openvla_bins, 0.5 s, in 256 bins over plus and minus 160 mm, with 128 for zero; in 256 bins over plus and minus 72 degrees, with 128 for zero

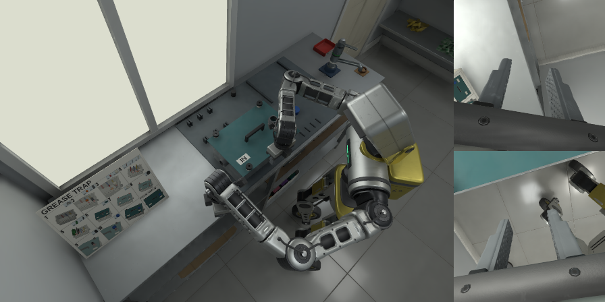R 210 32 1145, -1 51 86, 78 -53 32, 42. L -28 197 948, -1 51 86, 22 84 -50, 42. Base. Camera 1219, 1 -51 -86

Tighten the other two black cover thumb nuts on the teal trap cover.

144 76 148 129 86 59 97 169 111 143 129 85 57 96 128 128 128
